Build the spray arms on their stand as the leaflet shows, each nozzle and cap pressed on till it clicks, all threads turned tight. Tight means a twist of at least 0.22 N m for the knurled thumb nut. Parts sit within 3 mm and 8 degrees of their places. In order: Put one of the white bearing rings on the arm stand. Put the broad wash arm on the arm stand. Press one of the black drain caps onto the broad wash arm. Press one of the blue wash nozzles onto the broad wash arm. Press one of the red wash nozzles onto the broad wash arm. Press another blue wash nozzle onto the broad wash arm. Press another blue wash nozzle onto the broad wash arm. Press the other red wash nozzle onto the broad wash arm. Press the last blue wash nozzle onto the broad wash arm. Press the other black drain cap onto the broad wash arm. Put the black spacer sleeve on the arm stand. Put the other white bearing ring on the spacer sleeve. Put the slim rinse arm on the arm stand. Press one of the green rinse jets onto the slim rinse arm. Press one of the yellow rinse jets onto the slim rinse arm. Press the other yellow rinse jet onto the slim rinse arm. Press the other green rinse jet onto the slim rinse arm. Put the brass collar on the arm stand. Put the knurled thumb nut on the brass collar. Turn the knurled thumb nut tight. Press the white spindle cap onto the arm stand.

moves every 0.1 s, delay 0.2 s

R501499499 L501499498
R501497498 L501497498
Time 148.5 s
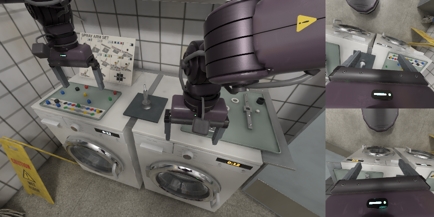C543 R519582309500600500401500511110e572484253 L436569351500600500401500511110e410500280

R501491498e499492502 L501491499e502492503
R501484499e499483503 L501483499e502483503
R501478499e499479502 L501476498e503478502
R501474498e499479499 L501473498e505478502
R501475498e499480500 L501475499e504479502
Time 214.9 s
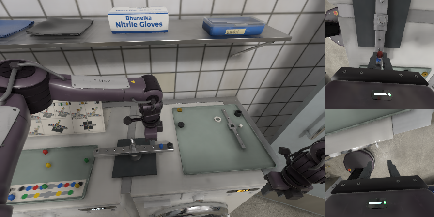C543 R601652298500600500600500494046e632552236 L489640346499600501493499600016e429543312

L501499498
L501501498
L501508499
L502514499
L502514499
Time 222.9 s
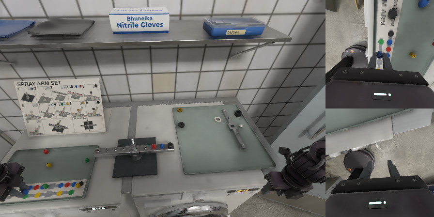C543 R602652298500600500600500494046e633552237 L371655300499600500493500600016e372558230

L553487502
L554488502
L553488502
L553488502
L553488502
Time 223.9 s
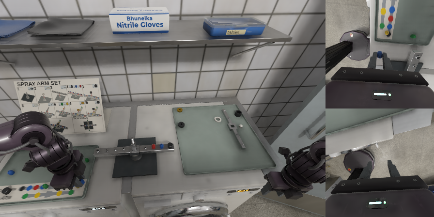C543 R602652298500600500600500494046e633552237 L428641304500600500492500600016e373554257

L549487519e533479556
L547488523e538474551
L545487527e542471544
L541488532e542475536
L537488537e540484530
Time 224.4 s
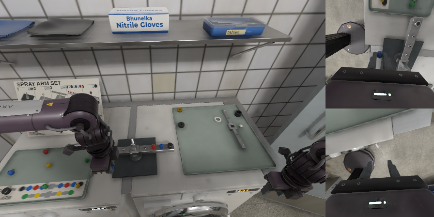C543 R602652298500600500600500494046e632552236 L455635315500600500492500600016e388544287

L534491539e538492526
L532495540e539497524
L530502538
L527512533
L519520522
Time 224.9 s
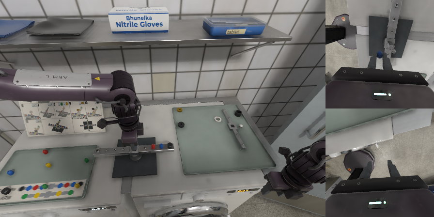C543 R602652298500600500600500494046e632552236 L474630336500600499492501600016e410535303

L509523510
L502519501
hold
L499501498
hold
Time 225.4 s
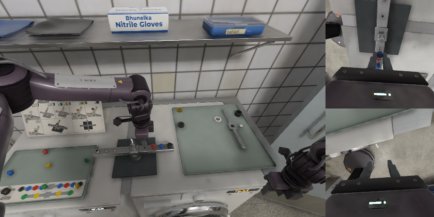C543 R601652297500600500600500494046e632552236 L480640345500600500492500600016e422540309

hold
L501504499
L500511499
L500513498
L500511498
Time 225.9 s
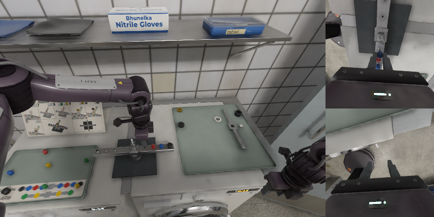C543 R601652298500600500600500494046e632552236 L480641345500600500492500600016e422541309

L501508498
L501506499
L501504499
L501503498
L501504498500500502500
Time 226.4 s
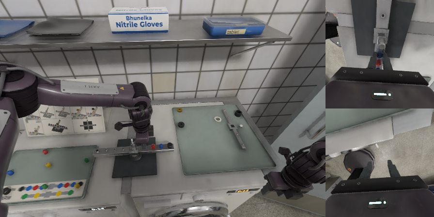C543 R601652298500600500600500494046e632552236 L480647345500600500492500600016e422544310

L501506498500499505500
L502507498500499505500
L501507498
L501507498
L501506498
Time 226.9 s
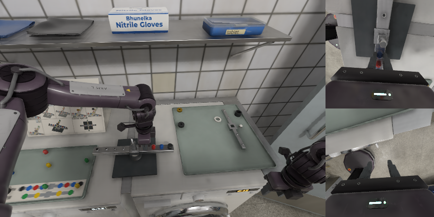C543 R601652298500600500600500494046e632552236 L480648345495600500491499600016e426545312

L501506498
hold
hold
L500501498499501497500
L500498498499501495515
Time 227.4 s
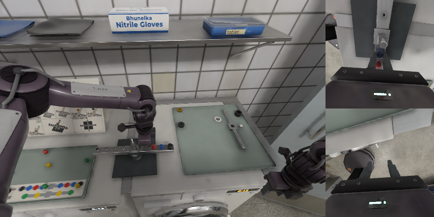C543 R601652298500600500600500494046e632552236 L480649345495600500491499600016e427546312

L500498498500501496500
hold
L501499498
L501499498
hold
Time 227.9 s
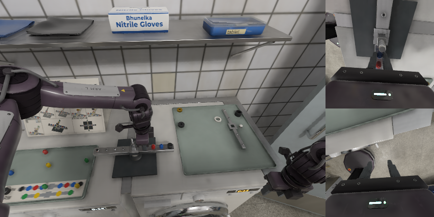C543 R601652298500600500600500494046e632552236 L480649345500600500493500600020e423546311

L500497499
L500488499
L499476498
L495464497
L488457496
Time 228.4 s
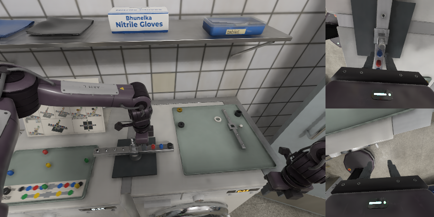C543 R601652298500600500600500494046e632552236 L480645345500600500493500600031e422545310

L478460495e482479488
L469468494e480475484
L459479492e473481480
L452489491e467494478
L448499490e466503477
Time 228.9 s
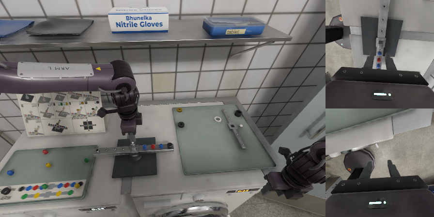C543 R601652298500600500600500494046e632552236 L468625343500600500493500600031e412533303

L448505490
L449509491
L450511491
L449512490
L449512490
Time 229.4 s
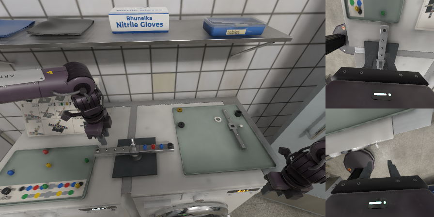C543 R602652298500600500600500494046e633552236 L439627339500600500493500600031e392534289

L449512491
L449511491
L449511490
L449511491
L450512491
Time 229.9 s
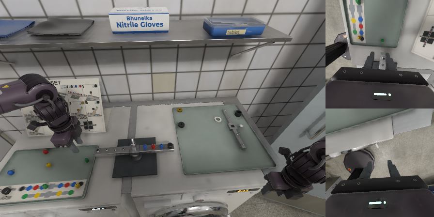C543 R602652298500600500600500494046e633552236 L411634334500600500493500600031e379543272

L450512490
L449511490
L449511491
L449511491
L449511491
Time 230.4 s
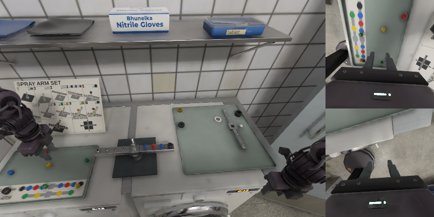C543 R602652298500600500600500494046e633552236 L382641329500600500493500600031e374551259

L450511491
L450511490
L450511491e504501517
L451512491e506502522
L452513491e509505528
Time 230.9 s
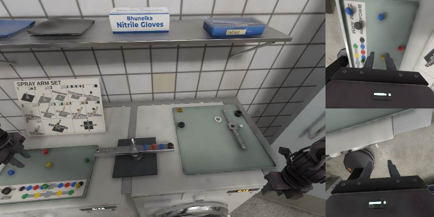C543 R602652298500600500600500494046e633552236 L353648325500600499493501600031e373553257

L456513492e512507532
L471513493e511511528
L486510496500501501500e510513521
L496506497
hold
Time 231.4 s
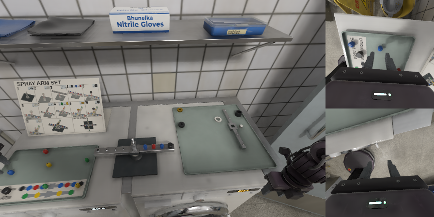C543 R602652298500600500600500494046e633552236 L331655321500600499493501600031e377556267

hold
hold
L504508498501499500500
L505516499
L504518499
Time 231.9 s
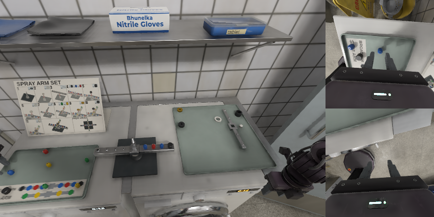C543 R602652298500600500600500494046e633552236 L330657322500600500493500600031e377557269

L503516499
L502511497
L502506497
L502502498
hold
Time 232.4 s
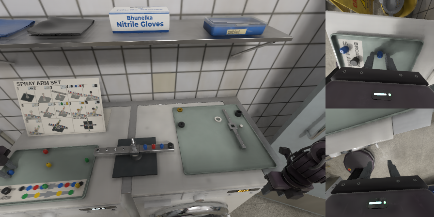C543 R602652298500600500600500494046e633552236 L331666322500600500493500600031e379561272

hold
L502498497500500500468
hold
hold
hold
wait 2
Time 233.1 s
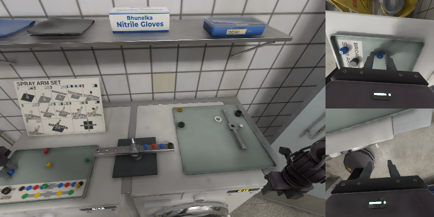C543 R602652298500600500600500494046e633552236 L331666322500600500493500600026e379562272

L503498498
L505491498
L509484499
L523482501
L538483503
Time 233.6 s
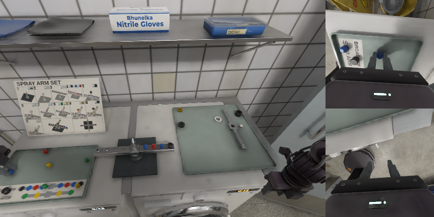C543 R602652298500600500600500494046e633552236 L332664322500600500493500600017e379561271

L547484505
L551486506
L552488507
L553489508
L553490507
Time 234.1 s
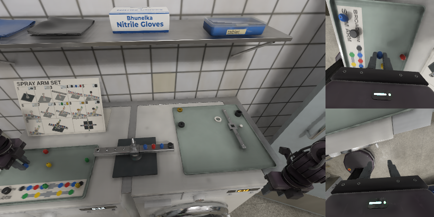C543 R602652298500600500600500494046e633552236 L354656326500600500493500600017e374556260

L552490506
L552490507
L553490507e504497518
L553490507e507496521
L552490508e508496524
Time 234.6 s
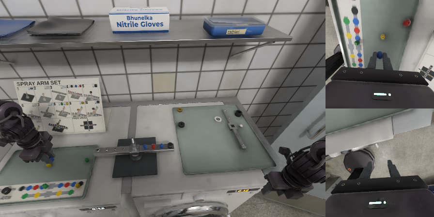C543 R602652298500600500600500494046e633552236 L382650330500600500493500600017e374555260

L552491507500499500500
L552490507
L552490506
L552490507
L552490507
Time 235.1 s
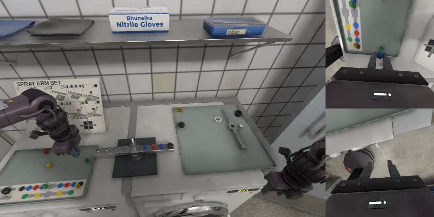C543 R602652298500600500600500494046e633552236 L410645335500600500492500600017e378553271

L553490507e523495534
L553491508e528487536
L552491507e531480535
L550492506e533479532
L545495506e533485528
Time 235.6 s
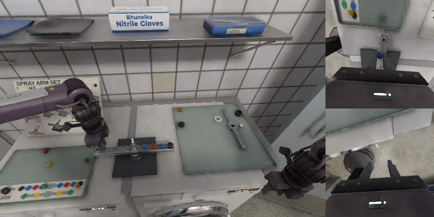C543 R602651298500600500600500494046e633552236 L439640340500600500492500600017e388549287

L530501504
L516506501
L506505499
L501501499
hold
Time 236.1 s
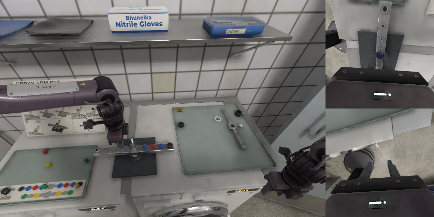C543 R601652298500600500600500494046e632552236 L455641342500600500492500600017e401544299

hold
L501501499
L501507499
L500513500
L499513499
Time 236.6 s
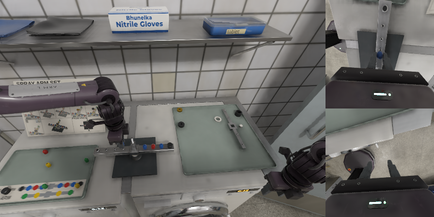C543 R602652298500600500600500494046e632552236 L456641343500600500492500600017e402544300

L500510499
L501506499
L501504498
L501503498
L500503499
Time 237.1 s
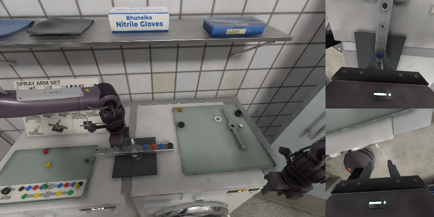C543 R602651298500600500600500494046e632552236 L455647343500600500492500600017e403547300

L500505499500499497500
L500507498501499495500
L500508498501500496500
L500507498
hold
